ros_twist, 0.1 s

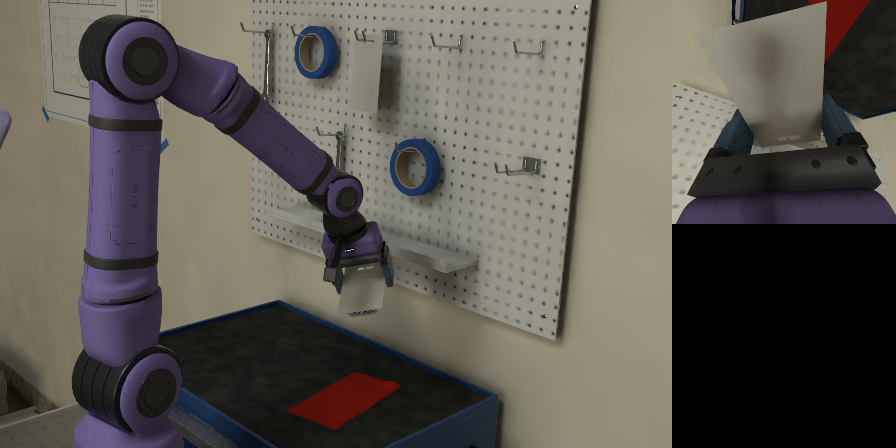R 676 -111 265, 44 2 -90, -55 80 -25, 79. Camera -323 -1103 741, 66 71 -26, 74 -68 3

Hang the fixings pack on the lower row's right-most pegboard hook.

twist: {linear: {x: 0.069, y: -0.165, z: 0.128}, angular: {x: 0.37, y: -0.30, z: -0.60}}
gripper: {position: 0.073}
